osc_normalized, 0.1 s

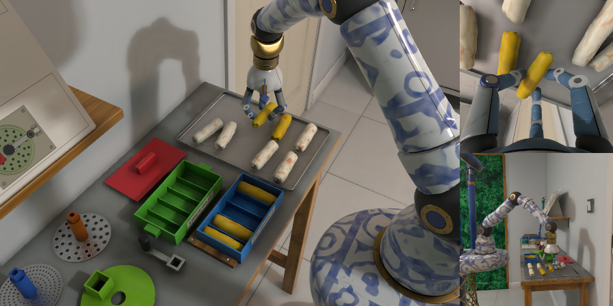R 512 -261 47, 1 -1 -100, 100 -4 1, 33, tips 0 -26 147, 20 12 146, -21 12 146. Base. Camera 143 491 754, 37 -59 -72, -85 -52 -1

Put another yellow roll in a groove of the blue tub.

[-0.043, 0.115, 0.067, -0.002, 0.004, 0.145, 0.75, 0.000, 0.000, 0.000, 0.000, 0.000, 0.000, 0.000, 0.000, 0.000, 0.000, 0.000, 0.000]
